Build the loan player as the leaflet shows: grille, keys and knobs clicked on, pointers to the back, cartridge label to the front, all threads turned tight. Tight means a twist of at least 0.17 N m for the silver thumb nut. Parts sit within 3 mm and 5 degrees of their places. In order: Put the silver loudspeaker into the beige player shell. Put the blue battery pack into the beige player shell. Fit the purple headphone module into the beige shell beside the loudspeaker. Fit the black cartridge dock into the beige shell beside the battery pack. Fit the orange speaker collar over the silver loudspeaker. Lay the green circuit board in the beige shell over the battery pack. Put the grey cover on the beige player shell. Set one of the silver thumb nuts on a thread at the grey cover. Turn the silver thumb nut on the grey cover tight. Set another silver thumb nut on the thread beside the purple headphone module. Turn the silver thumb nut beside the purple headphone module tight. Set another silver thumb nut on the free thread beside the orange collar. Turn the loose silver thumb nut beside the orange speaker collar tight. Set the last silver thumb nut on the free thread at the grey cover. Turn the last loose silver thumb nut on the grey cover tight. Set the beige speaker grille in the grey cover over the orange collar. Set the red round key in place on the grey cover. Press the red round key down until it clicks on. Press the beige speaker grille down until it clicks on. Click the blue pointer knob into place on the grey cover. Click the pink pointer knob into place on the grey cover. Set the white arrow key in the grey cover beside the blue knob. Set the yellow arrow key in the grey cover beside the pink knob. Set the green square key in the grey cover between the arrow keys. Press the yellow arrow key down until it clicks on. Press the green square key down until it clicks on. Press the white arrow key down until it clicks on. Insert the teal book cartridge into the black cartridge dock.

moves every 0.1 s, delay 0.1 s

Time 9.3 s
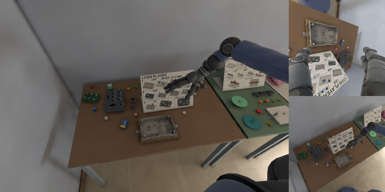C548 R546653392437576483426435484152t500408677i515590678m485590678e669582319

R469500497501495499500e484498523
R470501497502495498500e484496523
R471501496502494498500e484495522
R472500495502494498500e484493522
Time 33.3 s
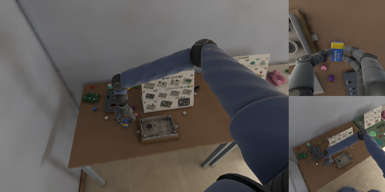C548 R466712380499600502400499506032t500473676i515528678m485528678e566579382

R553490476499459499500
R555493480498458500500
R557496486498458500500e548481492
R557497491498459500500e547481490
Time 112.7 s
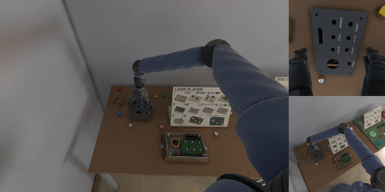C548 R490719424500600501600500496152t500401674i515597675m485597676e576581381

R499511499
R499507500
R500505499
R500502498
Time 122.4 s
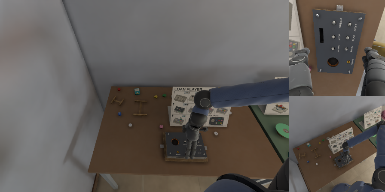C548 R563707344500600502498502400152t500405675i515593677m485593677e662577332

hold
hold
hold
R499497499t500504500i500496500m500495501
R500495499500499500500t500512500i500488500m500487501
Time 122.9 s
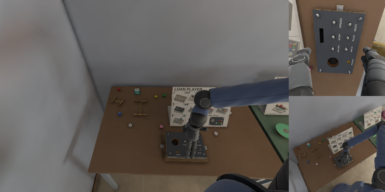C548 R563707344500600502498502400152t500408677i515590678m485591678e662577332

R503492500500496500500i500489500m500488500
R506491502500494500500t500510499i500489499m500490499
R510491503500493500500t500507499i500489499m500490499
R514492504500492500500t500506500i500489500m500489500
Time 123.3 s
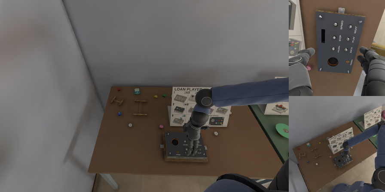C548 R565705344500600502503502400134t500421677i515577678m485577678e663575330

R515493504500491500500t500506500i500488500m500488500
R515494505500491500500t500507500i500487500m500488500
R515495506500491500500t500508500i500488500m500488500
R516496506500491500500t500508500i500488500m500488500
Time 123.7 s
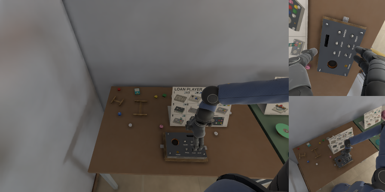C548 R571702347500600502516502401111t500429677i515562678m485563678e668572324

R516496505500491499500t500509500i500488499m500488500
R516497505500491499500t500509500i500488495m500488496
R516497505500491500500t500509500i500488489m500488490
R516497505500491500500t500510500i500487484m500487483
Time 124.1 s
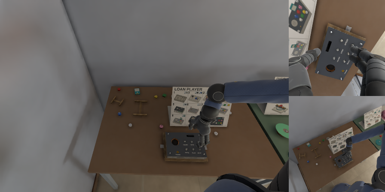C548 R578702350500600502529502404085t500440677i515547676m485548677e672570319

R516498505501492500500t500509500i500489488m500489487
R516498506501492500500t500512493i500490493m500489492
R516498505500491500500t500512488i500497498m500497498
R516499505500491500500t500512484i500495499m500496499
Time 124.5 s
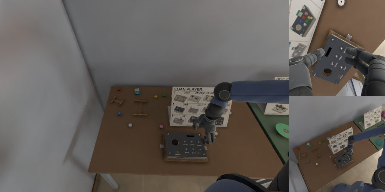C548 R585701352500600502541502409057t500452675i515532661m485532661e675568313

R516499505500491500500t500512488i500497500m500497500
R516499506500491500500t500509494
R516499506500491500500t500505500m500499500
R516500505500491500500t500497503i500497499m500497499
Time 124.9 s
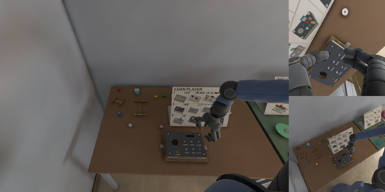C548 R592701355500600502553501415037t500468659i515527660m485528660e678566308

R516500505501491500500t500495501i500500499m500499500
R516500505501491500500t500504498i500500499
R516500505500491500500t500505497i500501500m500501500
R515501505500491500500
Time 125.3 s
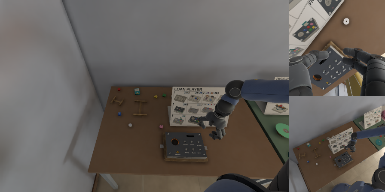C548 R600702358500600502564502423037t500467660i515526659m485526660e680565304

R515501505500491500500
R516502505500492499500
R517502505501492499500
R516503505501491500500
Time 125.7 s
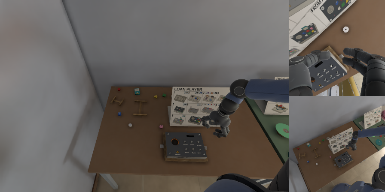C548 R606703361500600501573501432033t500471658i515527660m485527660e682564301

R516503505500491500500
R515504505500491500500
R515505505500491500500
R514505504501491500500
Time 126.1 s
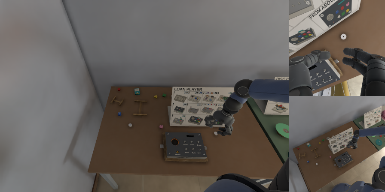C548 R613705364500600501582501442033t500471658i515527660m485527660e683563299

R514506504501491500500
R513508504500491500500
R512510504500491500500
R511511503500491499500e499500504
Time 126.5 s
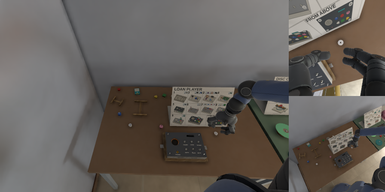C548 R620709366500600501589501454033t500471658i515527660m485527660e683563298

R509512502501491499500e498500505
R506512503501492500500
R504512501500493500500
R502509499500494500500
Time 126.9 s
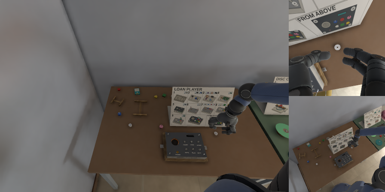C548 R624715367500600501594500466033t500471658i515527660m485527660e682564299

R500506498501496500500
R500503499501498500500
hold
hold
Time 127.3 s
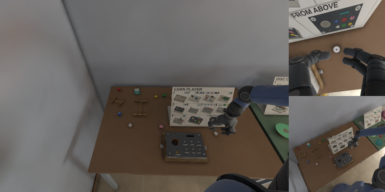C548 R624718367500600502596500472033t500471658i515527660m485527660e682565300

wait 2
R499502499
R498506498
R498507498
R498507499
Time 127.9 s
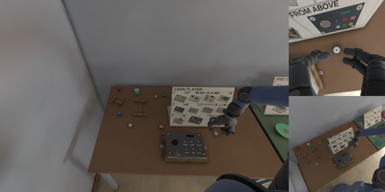C548 R624720368500600502596500472033t500471658i515527660m485527660e681566301

R499511499
R499514499
R499513499
R499510499
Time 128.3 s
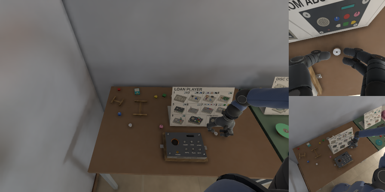C548 R624725367500600501596500472033t500471658i515527660m485527660e680568304

R500508498
R500505499
hold
R499499499
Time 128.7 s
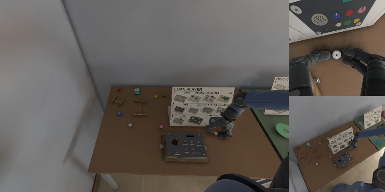C548 R624730367500600501596500472033t500471658i515527660m485527660e679569305

hold
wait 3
Rt500504500i500496500m500495500
hold
Rt500504500i500496500m500495500
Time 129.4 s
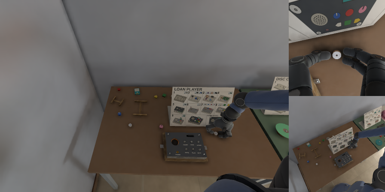C548 R624730367500600502596501472029t500473658i515525660m485525660e679569305

Rt500503500i500496500m500495500
Rt500503500i500496500m500495500
Rt500503500i500496500m500495500
Rt500503500i500496500m500495500
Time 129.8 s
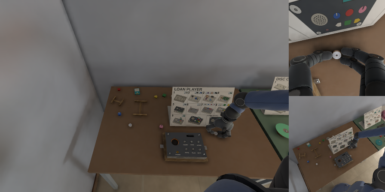C548 R624730367500600502596501472020t500477658i515520660m485519660e679569305

Rt500504500i500496500m500495500
Rt500504500i500496500m500495500
Rt500499500i500496501m500501500
Rt500500499i500501500m500499499
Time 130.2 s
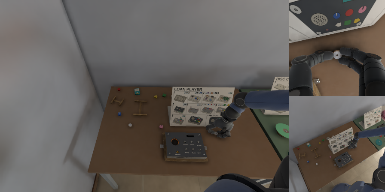C548 R624730367500600502596501472014t500480659i515516660m485515661e679569305

Rt500502498i500499499m500497498
Rt500505498i500498498m500496498
hold
R499497499
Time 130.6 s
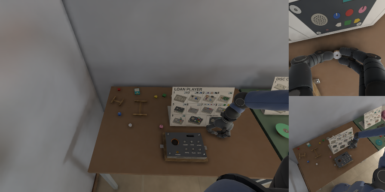C548 R624730367500600502596501472013t500480658i515516660m485515660e679569305

R499495499
R499493499
R499491499
R499488499
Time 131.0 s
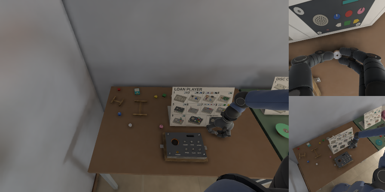C548 R624728367500600502596501472013t500480658i515516660m485515660e679569305

R499485499
R500487499
R500492499
R499497499
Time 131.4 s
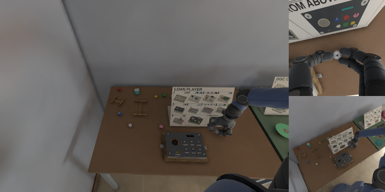C548 R624723368500600502596501472013t500480658i515516660m485515660e681567302

hold
hold
R499493498500497500500
R497486498500494500500
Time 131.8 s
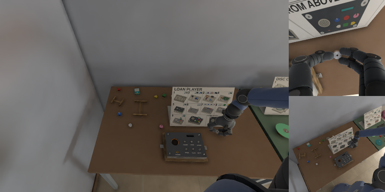C548 R624723367500600502596501472013t500480658i515516660m485515660e681567302

R491475497500488500500
R482468496500482500500
R468469492500476500500
R454475488500472500500i500496498m500495498e494499513
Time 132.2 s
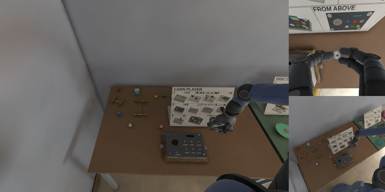C548 R619713366500600502600500493013t500480658i515516660m485515660e682564300

R445484487500471500500t500504499e488501525
R445493488499472499500e486507530
R453501488499476499500e484511529
R464506490499481500500e487509523
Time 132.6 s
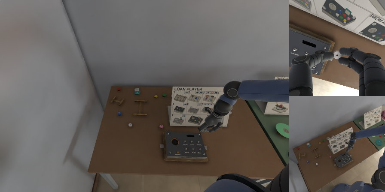C548 R598707362500600502594499534012t500481658i515516660m485515660e678565308

R479508493500487501500e490505515
R490508496500492501500e494504508
R496504498e498503502
R498500498500499500500t500502499i500497498m500496498
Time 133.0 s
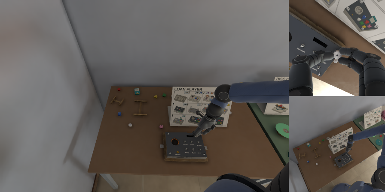C548 R590711359500600502587499549012t500481658i515516660m485515660e674568316

hold
hold
hold
hold
R500501499
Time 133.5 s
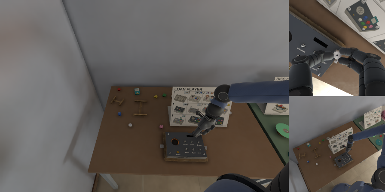C548 R589711359500600502587499550013t500480658i515516659m485515660e674568316

R499504499
R499505499
R499505499
R499504498
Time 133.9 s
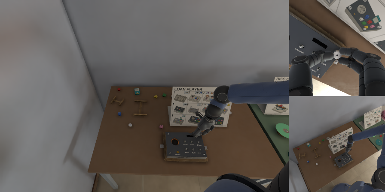C548 R590713359500600502587499550013t500480658i515516659m485515660e673569317

R499503498
R499502499
R499502499
R499501499
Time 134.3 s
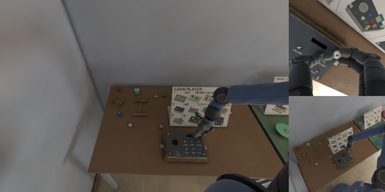C548 R589715359500600502587500549013t500480658i515516659m485515660e673570317

hold
hold
R499498499500499500500t500502500i500498499m500497499
R500498499500498500500t500501500i500499500m500499500
R500498499500497500500t500499500i500501500m500501500
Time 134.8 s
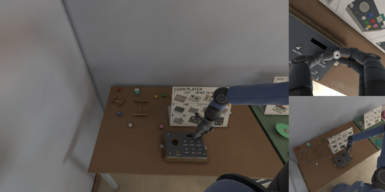C548 R589716359500600502587500550013t500480658i515516659m485515660e672570318

R500499499500496500500t500498500i500502500m500502500
R499499499500490500500t500497499i500504500m500504500
R499499499500485500500t500496500i500505500m500505500
R499498499501488500500t500497500
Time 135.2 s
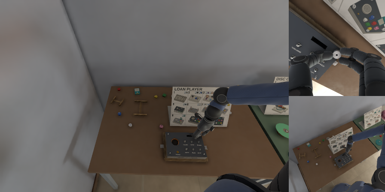C548 R589716359499600501582500557017t500478659i515517659m485517661e673570318

Rt500499500i500503500m500504500
Rt500501500
Rt500501500
Rt500506500i500497500m500495499
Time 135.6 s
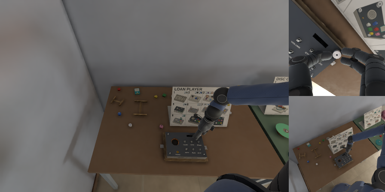C548 R589715359499600502576499565023t500476658i515522659m485522661e673570317

R499499499t500506500i500496500
R499500499500501500500i500496501m500494500
Rt500499500i500496501m500495500
R500499499500503500500t500498500i500496500m500495500
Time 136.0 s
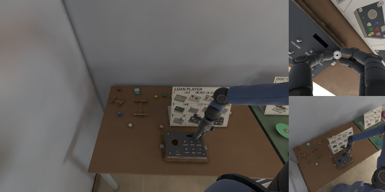C548 R589716359499600502576499565015t500480659i515518660m485516660e673570317

R500499499500508500500i500495500m500499500
R500499499500515500500i500495500m500501500
R499499499500529500500t500504499i500498499m500497499
R499499498500542500500t500511495i500494496m500492496
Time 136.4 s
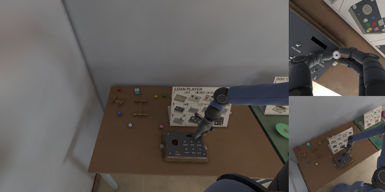C548 R589716359499600502586500551014t500478659i515513660m485515660e673570317

R499499498500547500500t500516491i500490494m500487493e499501500
R499499498500548500500t500517490i500488492m500485491
R499498499500549500500i500486492m500484491
R499498498500549500500
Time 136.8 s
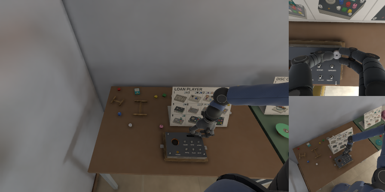C548 R589716359500600502600501494012t500480658i515514660m485515660e673571317

R499498499500548500500
R499498499500548500500e502500498
R499498499500548500500
R499498499500549500500
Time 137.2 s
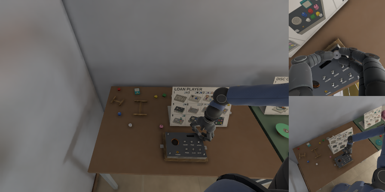C548 R589716359500600502565502424011t500480658i515514660m485515661e673572316

R499498499500549500500
R499498499500549500500e501499499
R500498499500548500500
R499498499500548500500
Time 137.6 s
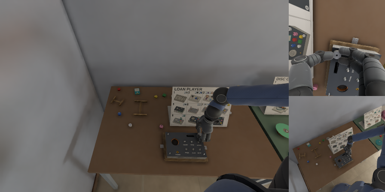C548 R589716359500600501499501400011t500480658i515514660m485515661e673573316

R499498499500549500500
R499498499501549500500
R499498499501548500500
R500498499500548500500e501499499
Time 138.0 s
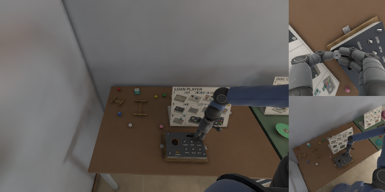C548 R589716359499600502433501425011t500480658i515514660m485515661e673574315

R500498499500548500500
R499498499500549500500
R499498499500549500500
R499498499500548500500
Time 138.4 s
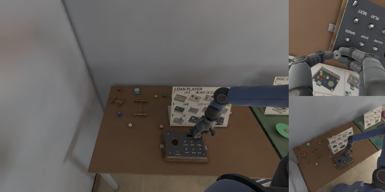C548 R589716359499600502401500487011t500480658i515514660m485515661e674574314

R500498499500548500500e500500499
R500498499500549500500
R499498499500549500500
R500498499500548500500
